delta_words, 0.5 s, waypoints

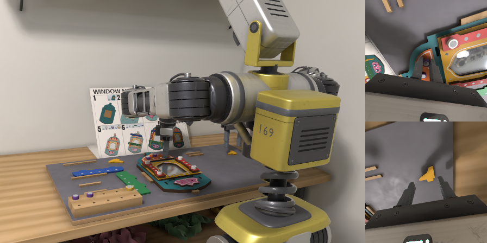R 247 447 1428, 0 100 0, 86 0 50, 58. L -34 464 1293, 0 100 0, 0 0 -100, 17. Base. Camera 509, 2 25 97, 100 -7 0

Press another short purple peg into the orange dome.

R left 1 away 1 tipaway 0 L left 1 down 2 open 12 B500500500
